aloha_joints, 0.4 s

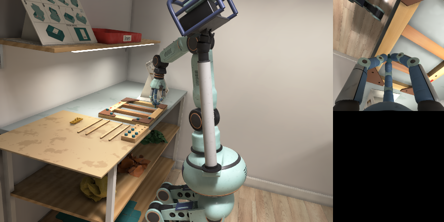R joints 37 -8 118 10 60 -40, 296 -191 83, 0 2 -100, 100 -2 0, 11, tips 0 -12 147, 12 7 147, -13 7 146. Torso joints 69. Base. Camera -142 1296 534, 23 -92 -31, -95 -27 12
[0.644, -0.136, 2.060, 0.177, 1.045, -0.704, 0.08, 0.000, -0.012, 0.147, 0.012, 0.007, 0.147, -0.013, 0.007, 0.146, 0.069, 0.000, 0.000, 0.000]

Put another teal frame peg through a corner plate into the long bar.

[0.844, 0.014, 1.912, 0.201, 1.072, -0.911, 0.00, 0.000, -0.008, 0.146, 0.008, 0.004, 0.145, -0.009, 0.005, 0.145, 0.069, 0.000, 0.000, 0.000]
